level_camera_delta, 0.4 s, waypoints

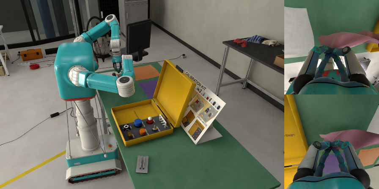R -127 804 1330, -11 98 17, 41 -11 90, 5, tips 0 -9 123, 8 0 121, 0 10 123, -9 0 123. L -191 787 1503, 6 98 -16, 89 -13 -43, 1, tips 0 6 120, 9 0 121, 0 -8 120, -4 0 119. Base. Camera 952, 0 56 83, 100 1 0

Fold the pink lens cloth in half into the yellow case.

R496478497499505496495t500516490i479500486m500477484r523500484 L501492500500500500499t500490493i481500488m500517489r515500490 B500500500
